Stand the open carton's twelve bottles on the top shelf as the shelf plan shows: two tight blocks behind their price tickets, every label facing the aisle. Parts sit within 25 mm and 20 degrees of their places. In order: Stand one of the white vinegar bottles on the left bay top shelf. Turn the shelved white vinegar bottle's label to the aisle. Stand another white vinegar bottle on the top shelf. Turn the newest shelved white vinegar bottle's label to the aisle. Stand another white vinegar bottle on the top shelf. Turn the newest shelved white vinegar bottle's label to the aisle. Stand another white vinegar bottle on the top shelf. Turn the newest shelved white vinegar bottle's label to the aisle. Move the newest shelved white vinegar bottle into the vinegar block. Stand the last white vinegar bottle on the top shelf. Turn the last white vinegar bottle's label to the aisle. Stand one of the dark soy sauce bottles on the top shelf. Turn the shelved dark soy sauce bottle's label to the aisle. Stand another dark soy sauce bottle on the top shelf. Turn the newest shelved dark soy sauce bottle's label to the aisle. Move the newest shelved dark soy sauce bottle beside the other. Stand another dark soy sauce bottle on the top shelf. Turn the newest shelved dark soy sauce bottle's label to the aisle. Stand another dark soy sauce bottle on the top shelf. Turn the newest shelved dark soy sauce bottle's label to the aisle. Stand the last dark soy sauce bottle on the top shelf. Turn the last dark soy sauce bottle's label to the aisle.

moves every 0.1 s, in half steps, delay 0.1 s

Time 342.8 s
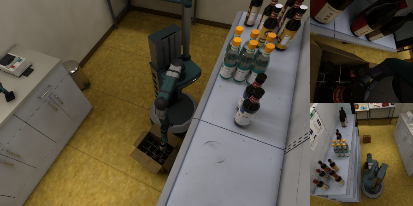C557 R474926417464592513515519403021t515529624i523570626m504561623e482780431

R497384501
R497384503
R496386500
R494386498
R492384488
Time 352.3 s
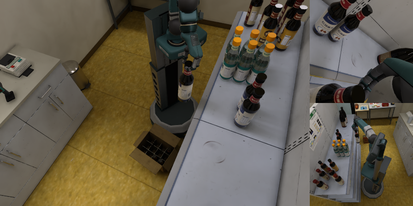C557 R523649392469595500547515413021t514529624i520569625m504560623e516607502

R591474487498480499500
R592486485498480499500
R588494484500482500500
R584500479501484498500
R577502475500486500500
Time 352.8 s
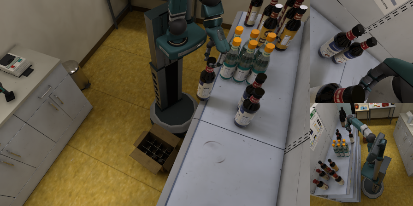C557 R544645387470595495561515422020t514529624i520569625m504560623e519608494

R571500474498488499500
R565498477498490499500
R555496481498492499500i501473490m500498499
R547498484500492500500
R537496487500494500500
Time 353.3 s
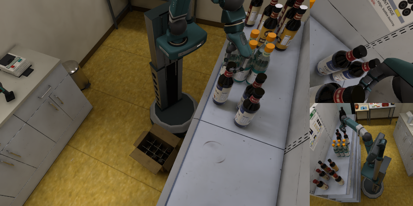C557 R561647380471595491568514428020t513529624i523569626m504560623e525611484

R530496490500496500500i496475491
R521496496
R516496498498498499500t507524492
hold
hold
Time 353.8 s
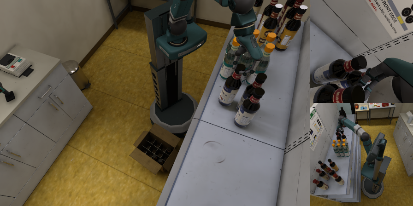C557 R567647378472595490571514431020t512529624i523569626m504560622e527613481

hold
hold
Rt506525491i497474490
hold
R500492504
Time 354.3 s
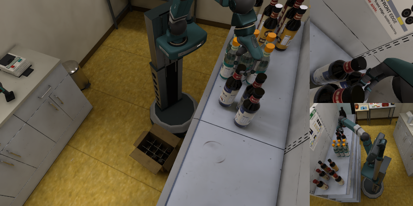C557 R567647378472595490571514431020t513529624i522569626m504560622e527612481

hold
hold
R499494502
hold
hold
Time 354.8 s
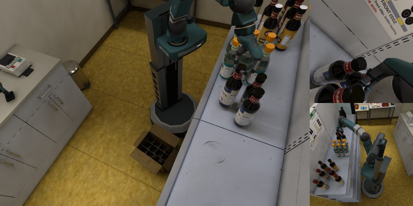C557 R567647378472595490571514431020t515529624i522569626m504559622e527612481

R500496500
R502496501501502498500
R503498499501504498500
R505500498501504496500
R508504497501506496500
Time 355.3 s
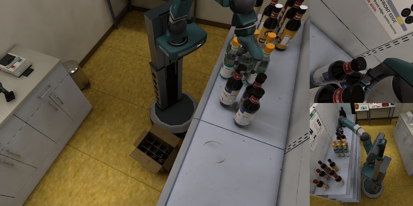C557 R568648377472596491570514430020t515529624i522569626m504559622e527613480

R510504497501506496500
R508504497501506496500
R505504498
R504506501501502498500
R501506503
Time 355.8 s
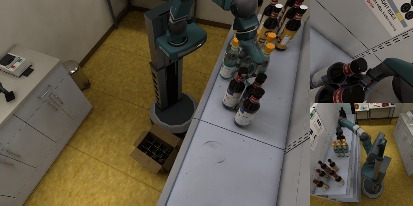C557 R570651376475597493567513427020t515529624i522569626m504559622e528613479

R501502503i499473489m501500500
R499500502
hold
hold
R499500502t507525491i495475490
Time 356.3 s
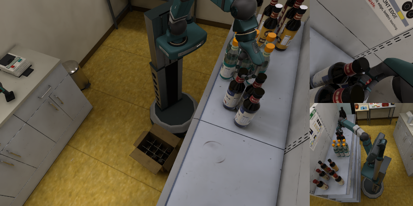C557 R570652376475597494567512427020t513529624i525568625m505560622e528613479

R499494502500500500500
hold
hold
hold
R499494502
hold
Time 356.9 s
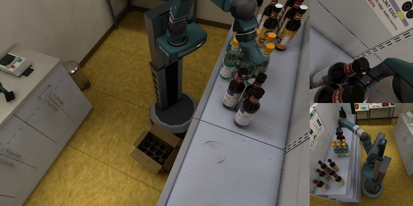C557 R570651376475597494567512427020t514529624i523568625m505560622e528613479

hold
Rt507526491i497473489
Rt506524492i497475491
R499502502t503512497i498487496
R499506502t499500500i500501500m500501500
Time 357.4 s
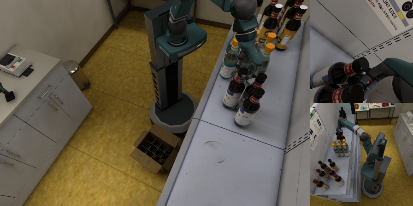C557 R570651376475597494567512427020t516529624i523569625m505560622e528613479

Rt499498500i501502500m500503500
R503504499t500496500i501504500m500505501
R503502499t500488500i500510500m500512502
R502496501t501483500i498513500m500519502
R499480502t501487500i498507500m500515502
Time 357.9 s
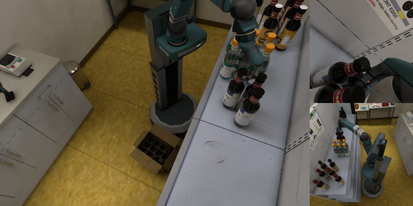C557 R570652376475597494567512427033t515522624i524575626m505566623e528613479

R500460500503502499500t500495500
R499456497509516495500
R498464495518532488500t500502500i499499500
R496474494524548482500
R494482493528560479500
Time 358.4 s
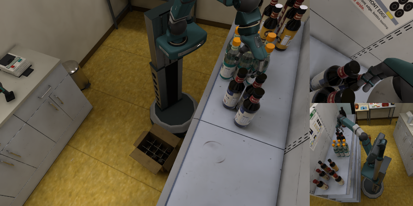C557 R570643376481598505555515418054t515512624i521582626m505581625e530617472

R494486493530566480500
R494486493531568482500
R495490496528570483500
R493494497526572484500
R491496501521572485500
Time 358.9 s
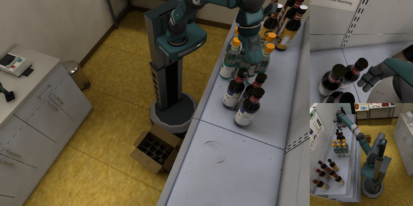C557 R570639376511594533503533406053t515512624i521581626m505581625e533626459

R493500501519574484500
R495502502519574486500
R495502502518572488500
R494500500514564491500
R496500500511548494500
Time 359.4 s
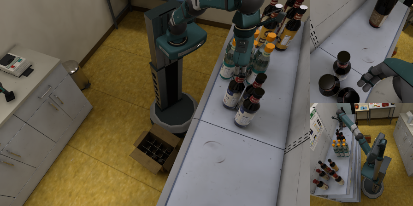C557 R570639376545584529451550429053t515512624i521581626m505581625e533627456

R497500501508530497500
hold
hold
hold
hold
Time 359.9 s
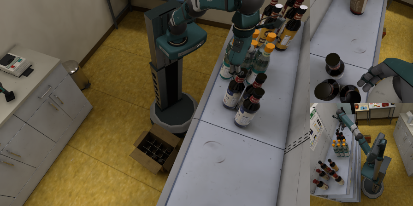C557 R569639376552582524441555441053t515512624i521581626m505581625e533628456

hold
R500502500
R501502498
hold
hold
hold
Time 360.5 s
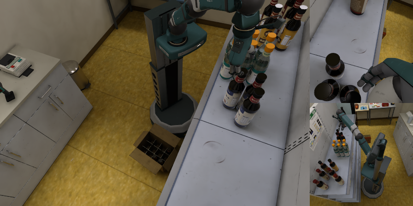C557 R570639376552582524441555441053t515512624i521581626m505581625e533628455

R499514502506500502500
R500532504513500505500
R501550503519500507500
R504558501519500507500
R502550501515500506500
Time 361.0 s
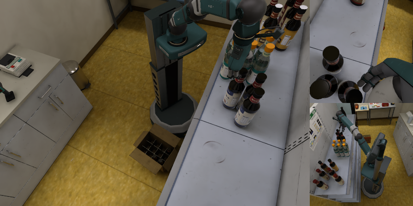C557 R570648377549581533438559448053t515512624i521581626m505581625e534631453

R500534500511498504500
R500518500
R500506500502500501500
hold
hold
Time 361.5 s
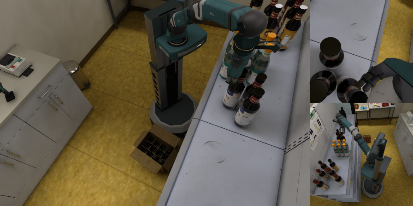C557 R570653377547580538438560450053t515512624i521581626m505581625e535633451

R500500500t500506500i500494500m500494500
Rt500512500i500488500m500488500
Rt500512500i500488500m500488500
Rt500503500i500495500
Rt500502499i500498499m500502499
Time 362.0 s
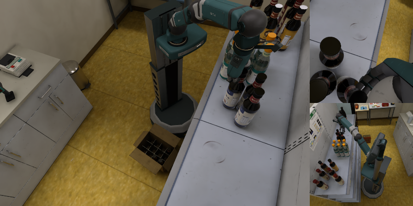C557 R570653377547580538438560450038t515518625i521573626m504570626e535633451

Rt501507498i500496498m500502499
Rt501513497i500493498m500500499
Rt501512498m500498499
Rt501513498i499491498m500496499
R498500499500504500500i499490498m500496499
R499500502500516500500
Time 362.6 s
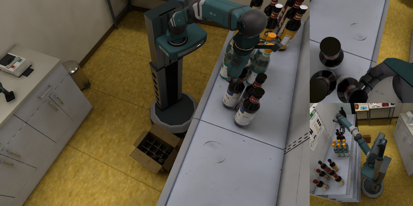C557 R570653377547580537437560451036t515521624i521572625m504571625e535633451

R499500504500530500500
R499500504500544500500
R496500505500552500500
R499500504500546500500
R499500504502532501500
